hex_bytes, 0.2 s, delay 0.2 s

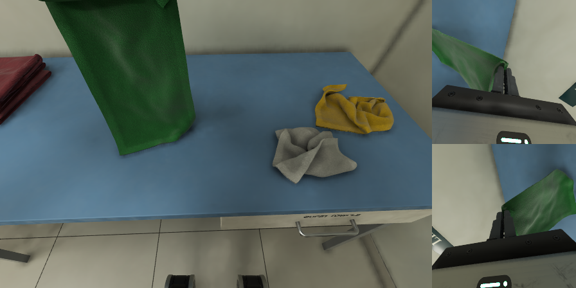R -85 88 406, -11 64 76, 2 76 -64, 4. L -291 88 400, 7 64 77, -2 -77 64, 4. Base. Head 0 52. Camera 1273, 0 79 62, 100 0 0

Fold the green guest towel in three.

7F374976A800800800FFF7FD8BA76C800800800FFF800800800800800
